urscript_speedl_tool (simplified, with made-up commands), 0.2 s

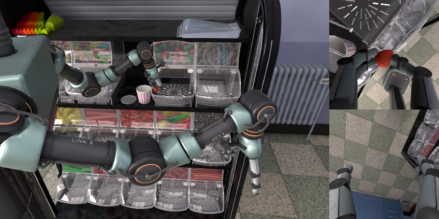R 229 558 493, 0 100 0, -26 0 97, 126, tips 0 -75 146, 12 74 147, -12 74 147. L -48 596 1107, 22 95 20, 55 5 -84, 28, tips 0 23 145, 12 -21 146, -12 -22 147. Camera 767, -1 55 83, 100 2 0

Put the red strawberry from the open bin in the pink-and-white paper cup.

right: speedl(in_tool([0.000, 0.000, 0.000, 0.00, 0.00, 0.00]), a=5)
right: rq_move(0)
right: set_thumb([0.000, 0.000, 0.000])
right: set_index([0.000, 0.000, 0.000])
right: set_middle([0.000, 0.000, 0.000])
left: speedl(in_tool([-0.123, -0.067, -0.075, -0.07, 0.15, 0.44]), a=5)
left: rq_move(229)
left: set_thumb([0.000, 0.000, 0.000])
left: set_index([0.000, 0.000, 0.000])
left: set_middle([0.000, 0.000, 0.000])
